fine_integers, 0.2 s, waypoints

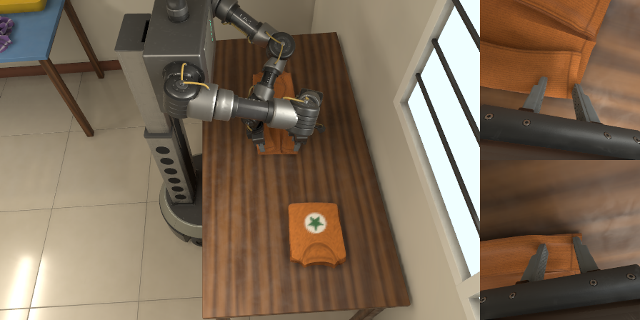R 459 -78 27, -10 -1 -100, 8 -100 0, 42. L 315 -83 28, 18 1 -98, 8 -100 0, 42. Base. Camera 309 -1036 1427, -5 53 -85, 100 3 -4
45885,-7846,2673,31283,1326,-1562,4198,31493,-8256,2827,-31206,-1301,-2901,4199,0,0,0

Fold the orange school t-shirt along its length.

45669,-7848,2021,31285,1329,-1538,4198,31375,-8169,2073,-31194,-1301,-2960,4199,-1,0,2
